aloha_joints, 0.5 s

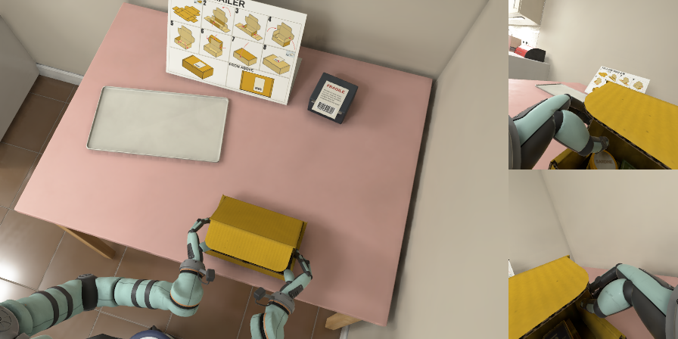R joints 23 16 -8 111 9 -54 106, 610 -181 894, 70 60 -39, 69 -72 12, 1, tips 15 31 104, 22 47 107, 3 43 105. L joints 40 5 -45 100 -13 -113 173, 559 32 892, 89 -23 -39, -30 -95 -13, 26, tips 13 -20 104, 18 -59 106, 3 -59 105. Torso joints 196. Base. Camera 351 -233 2080, 31 21 -93, 56 -83 0
[0.693, 0.092, -0.792, 1.752, -0.231, -1.975, 3.027, 0.33, 0.013, -0.020, 0.104, 0.018, -0.059, 0.106, 0.003, -0.059, 0.105, 0.401, 0.275, -0.134, 1.936, 0.151, -0.938, 1.858, 0.01, 0.015, 0.031, 0.104, 0.022, 0.047, 0.107, 0.003, 0.043, 0.105, 0.196, 0.000, 0.000, 0.000]

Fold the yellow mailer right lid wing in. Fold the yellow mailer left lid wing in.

[0.594, 0.063, -0.818, 1.858, -0.304, -2.006, 2.985, 0.31, 0.012, -0.020, 0.105, 0.017, -0.055, 0.105, 0.003, -0.059, 0.105, 0.403, 0.285, -0.137, 1.933, 0.169, -0.933, 1.850, 0.00, 0.014, 0.042, 0.101, 0.016, 0.029, 0.100, 0.003, 0.041, 0.104, 0.195, 0.000, 0.000, 0.000]
